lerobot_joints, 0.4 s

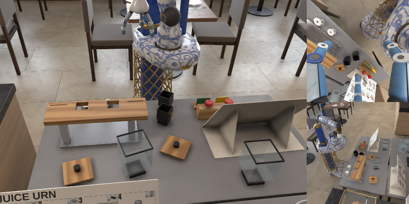R joints -17 -26 -56 119 -21 77 -120, 219 -241 370, 0 0 -100, 1 100 0, 135, tips 0 -76 147, 65 38 147, -65 38 147. Torso joints 529. Base. Camera 1359 -664 891, -72 32 -62, 39 92 3
{"j1.pos": -17.3, "j2.pos": -25.6, "j3.pos": -55.6, "j4.pos": 119.2, "j5.pos": -21.5, "j6.pos": 77.0, "j7.pos": -119.7, "grip.pos": 95, "thumb_x.pos": 0.0, "thumb_y.pos": -75.6, "thumb_z.pos": 147.0, "index_x.pos": 65.4, "index_y.pos": 37.7, "index_z.pos": 147.2, "middle_x.pos": -65.3, "middle_y.pos": 37.7, "middle_z.pos": 147.2, "t1.pos": 528.7, "forward.pos": 0.0, "left.pos": 0.0, "turn_left.pos": 0.0}

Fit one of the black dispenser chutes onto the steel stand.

{"j1.pos": -25.1, "j2.pos": -12.5, "j3.pos": -62.8, "j4.pos": 125.3, "j5.pos": -12.4, "j6.pos": 61.0, "j7.pos": -114.3, "grip.pos": 74, "thumb_x.pos": 0.0, "thumb_y.pos": -64.0, "thumb_z.pos": 146.8, "index_x.pos": 49.2, "index_y.pos": 29.1, "index_z.pos": 146.9, "middle_x.pos": -49.2, "middle_y.pos": 29.1, "middle_z.pos": 147.0, "t1.pos": 528.7, "forward.pos": 0.0, "left.pos": 0.0, "turn_left.pos": 0.0}
